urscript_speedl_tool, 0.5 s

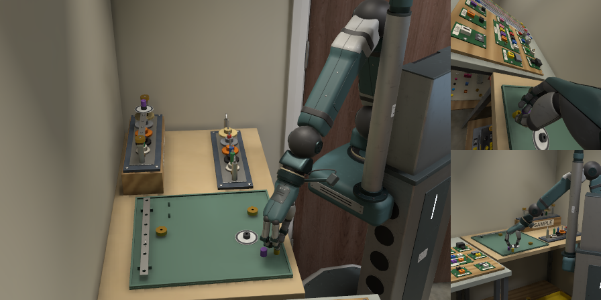R 122 798 979, 0 100 0, -64 0 -77, 12, tips 15 33 124, 24 60 125, 6 60 125. Base. Camera 1641, 0 49 87, 100 0 0

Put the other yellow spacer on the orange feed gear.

speedl(in_tool([0.000, -0.001, 0.023, 0.00, 0.00, 0.00]), a=5)
rq_move(222)
set_thumb([0.000, 0.000, 0.000])
set_index([0.000, 0.000, 0.000])
set_middle([0.000, 0.000, 0.000])
set_base([0.000, 0.000, 0.000])
